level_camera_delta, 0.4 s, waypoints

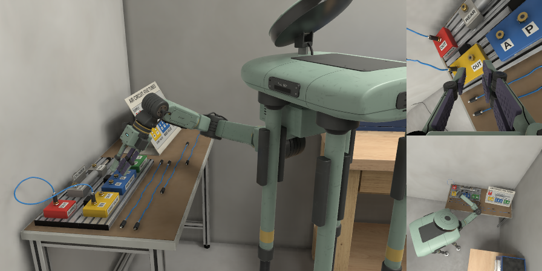R -299 515 1156, -54 83 -15, 57 49 65, 28. Base. Camera 1462, -1 33 94, 100 2 0

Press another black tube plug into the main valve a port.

R523513448480535467500
